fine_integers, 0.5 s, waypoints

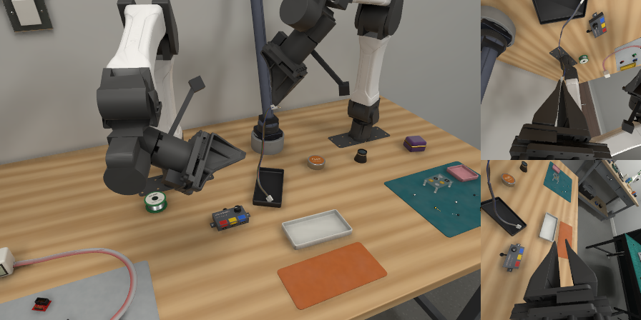R 306 -216 215, 24 83 -50, 71 20 67, 17. L 167 -66 236, -27 -53 -80, 68 -70 22, 3. Camera 768 -393 552, -76 30 -58, 37 93 0
30568,-21587,21539,-11784,-22773,-14475,1679,16719,-6554,23629,24761,9124,-6428,320

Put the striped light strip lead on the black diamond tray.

30563,-21579,21555,-11775,-22787,-14477,1702,14146,-4168,18479,25767,8984,-6421,145
